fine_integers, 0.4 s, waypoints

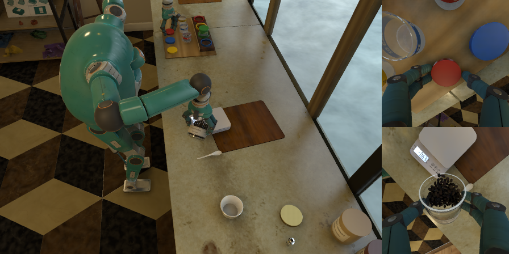R 399 -428 130, 3 5 -100, 87 -49 1, 62, tips 0 -43 145, 12 37 146, -12 36 146. L 324 421 25, 2 2 -100, -68 -73 -3, 58, tips 0 41 145, 12 -34 147, -12 -34 147. Base. Camera 283 -1107 983, 7 62 -78, 99 -10 1
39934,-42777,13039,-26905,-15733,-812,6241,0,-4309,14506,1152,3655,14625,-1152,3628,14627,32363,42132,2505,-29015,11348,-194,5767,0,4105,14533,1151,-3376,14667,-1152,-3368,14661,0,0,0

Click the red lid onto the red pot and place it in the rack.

39941,-42765,13075,-26913,-15704,-780,4785,0,-366,13328,1151,444,13727,-1152,414,13727,32375,42233,2205,-29008,11332,-205,3700,0,2375,14261,1152,-1883,14391,-1152,-1880,14384,8,9,1
